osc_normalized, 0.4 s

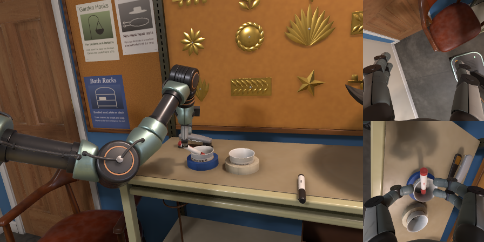R 577 -512 109, 33 20 -92, 89 26 37, 35, tips 0 -26 129, 12 25 131, -12 25 131. L 336 333 273, 41 15 -90, -35 -89 -30, 126, tips 0 75 145, 12 -74 147, -12 -74 147. Camera -230 -868 426, 88 40 -28, 39 -92 -10

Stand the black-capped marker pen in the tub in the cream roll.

[-0.141, -0.387, -0.006, -0.280, 0.007, 0.334, 0.45, 0.000, 0.000, 0.000, 0.000, 0.000, 0.000, 0.000, 0.000, 0.000, 0.000, 0.000, 0.000, 0.000, 0.000, 0.000, -1.00, 0.000, 0.000, 0.000, 0.000, 0.000, 0.000, 0.000, 0.000, 0.000]
